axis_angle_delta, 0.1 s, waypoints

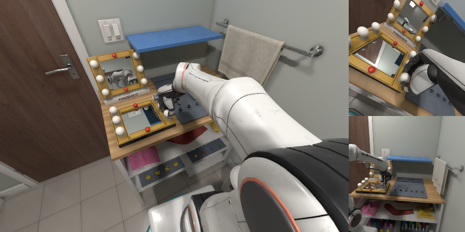R 523 -15 89, -1 0 -100, 99 14 -1, 29, tips 21 41 176, 33 92 177, 9 91 177, -14 59 80, -31 59 72. Base. Head -20 45. Camera 17 129 584, 67 -24 -71, -34 -94 0

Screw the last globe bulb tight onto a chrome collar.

position: 0.1 0.1 0.0; rotation: -0.01 -0.02 -1.00 14.9; gripper: 1.4; thumb: 0.3 1.9 -0.5; index: -0.1 -0.7 -0.2; middle: 0.0 -0.6 -0.2; ring: 0.0 0.1 -0.1; little: 0.1 0.0 0.0
base: 0.0 0.0 0.0
head: 0.1 0.0
